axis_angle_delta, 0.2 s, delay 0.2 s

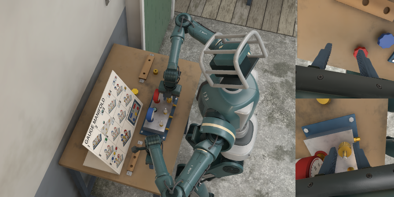R 313 -74 71, 0 0 -100, -100 -1 0, 36. L 295 285 62, 0 0 -100, 8 -100 0, 56. Base. Camera 80 984 1784, 17 -51 -85, -95 -30 -1

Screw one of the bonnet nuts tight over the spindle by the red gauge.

right position: 0.0 0.0 0.0; rotation: 0.10 0.03 -0.99 0.9; gripper: 0.0
left position: 0.0 0.0 0.0
base: 0.0 0.0 0.0
